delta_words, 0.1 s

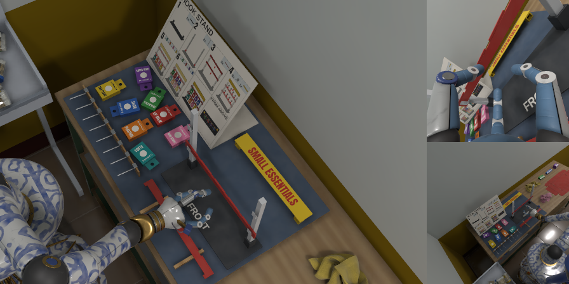R 50 1547 667, 82 24 52, -19 97 -14, 56, tips 0 -36 146, 31 18 146, -31 18 146. Base. Camera 1674, 4 87 48, 100 -5 0

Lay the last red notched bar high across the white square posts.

R left 13 down 13 near 6 tipnear 9 cw 2 tipleft 11 open 1t500499500i499500500m500500500 B500500500
